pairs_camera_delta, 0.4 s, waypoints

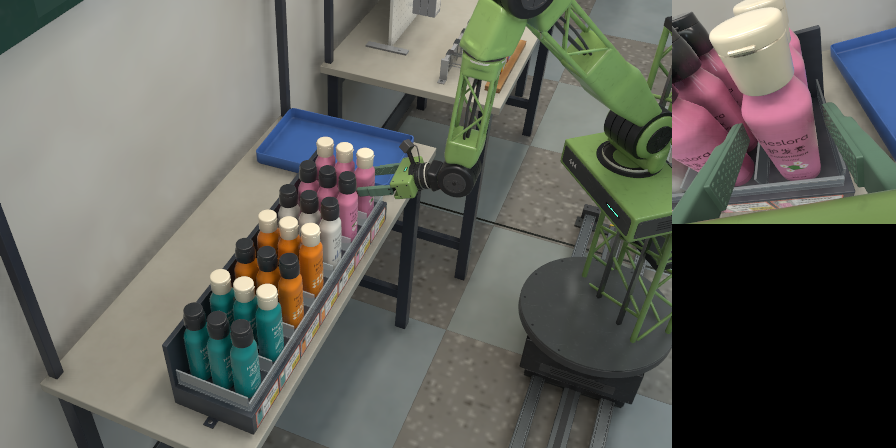R 76 -105 1929, -87 6 49, 35 -63 70, 75. Base. Camera 1374, 0 -74 -67

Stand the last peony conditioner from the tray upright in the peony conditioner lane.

position x=+52 y=-43 z=-64 rotation rx=+0.1 ry=+0.1 rz=+0.0 grip=+4 | base forward=+0 left=+0 turn_left=+0.0
